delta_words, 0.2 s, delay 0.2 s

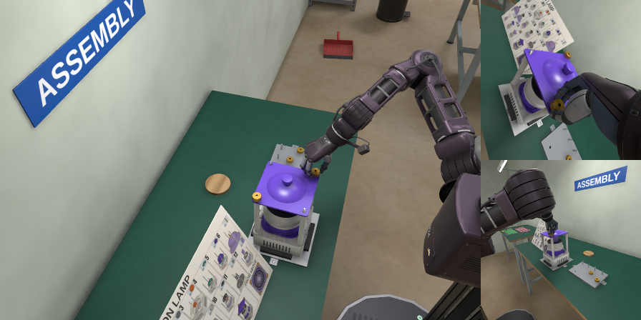R 182 868 729, 0 100 0, -97 0 -23, 18, tips 12 23 104, 20 53 105, 5 54 106, -8 34 50, -18 34 45. Base. Camera 1124, -3 74 67, 100 3 0

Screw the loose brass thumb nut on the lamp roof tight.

R left 3 cw 50 close 15t503515496i499494498m500491496r500500499l500500499 B500500500
